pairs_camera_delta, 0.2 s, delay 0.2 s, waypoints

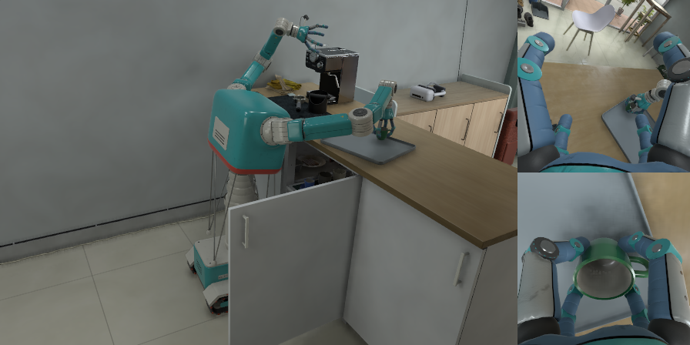R 568 -182 2092, 0 90 44, 85 23 -47, 44, tips 0 -28 123, 28 0 123, 0 30 123, -30 0 122. L 316 -668 2278, 96 29 2, 24 -74 -63, 120, tips 0 67 123, 66 0 123, 0 -66 123, -67 0 123. Base. Camera 1618, 3 -90 -43

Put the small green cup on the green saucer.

R: position x=-12 y=-20 z=-15 rotation rx=+4.7 ry=+5.0 rz=-10.3 grip=-14 thumb thumb_x=+0 thumb_y=+13 thumb_z=-5 index index_x=-20 index_y=+0 index_z=-8 middle middle_x=+0 middle_y=-20 middle_z=-7 ring ring_x=+19 ring_y=+0 ring_z=-7 | L: position x=+0 y=+0 z=+0 rotation rx=+0.2 ry=+0.1 rz=+0.0 grip=-1 thumb thumb_x=+0 thumb_y=+0 thumb_z=+0 index index_x=+0 index_y=+0 index_z=+0 middle middle_x=+0 middle_y=+0 middle_z=+0 ring ring_x=+0 ring_y=+0 ring_z=+0 | base forward=+0 left=+0 turn_left=+0.0
